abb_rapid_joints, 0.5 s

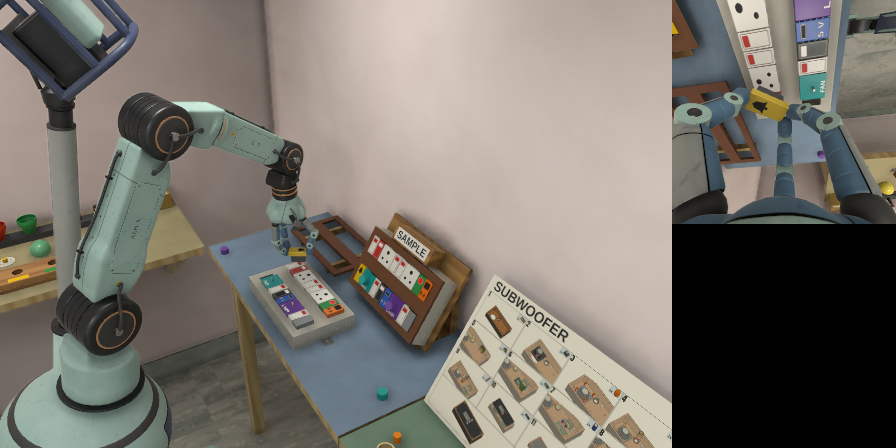R joints -26 12 103 -5 55 -119, 401 201 937, 0 1 -100, -85 52 0, 32, tips 0 -50 147, 8 6 147, -9 7 147. Torso joints 177. Base. Camera 60 -991 1735, 31 80 -51, 93 -38 -2
MoveAbsJ [-26.5,12.3,102.8,-5.4,54.7,-119.4], vmax, fine, tool0;
g_MoveTo 31.6;
Set_thumb [0.0,-49.7,146.7];
Set_index [8.4,6.0,147.5];
Set_middle [-9.3,6.6,147.2];
Set_torso [177.5];
Set_base [0.0,0.0,0.0];

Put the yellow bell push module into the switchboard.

MoveAbsJ [-34.8,10.9,115.3,-8.0,45.3,-144.2], vmax, fine, tool0;
g_MoveTo 16.6;
Set_thumb [0.0,-35.4,145.1];
Set_index [7.5,-1.8,145.4];
Set_middle [-6.3,-4.3,143.3];
Set_base [-0.1,0.0,0.0];
